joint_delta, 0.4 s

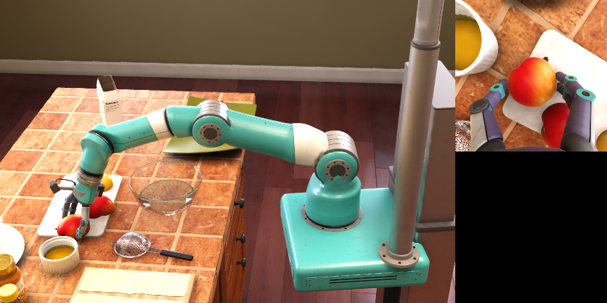R joints 5 64 43 -4 59 38, 687 -12 23, 39 13 -91, 42 -91 5, 70, tips 0 -42 123, 10 42 124, -10 43 123. Torso joints 536. Camera 343 1308 1036, -2 -85 -53, -100 5 -4

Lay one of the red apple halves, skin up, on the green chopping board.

R502490498496517496484t500508499i500492499m500491500
